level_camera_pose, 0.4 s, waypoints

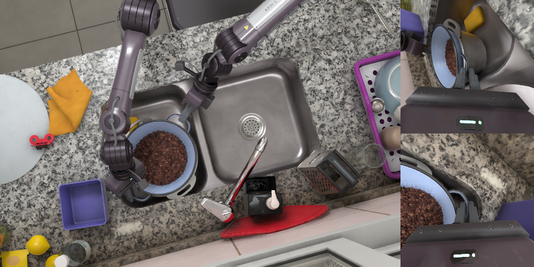R -191 1310 -46, 7 82 -57, -65 -40 -65, 8. L -38 1308 186, -45 67 -60, 36 75 56, 8. Camera 1449, 1 99 10, 100 -1 0
R452827238507582443435460435008 L490827297455567440536575556008

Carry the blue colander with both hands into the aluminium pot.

R452827238507582443436460435023 L490827296455567441536574557023
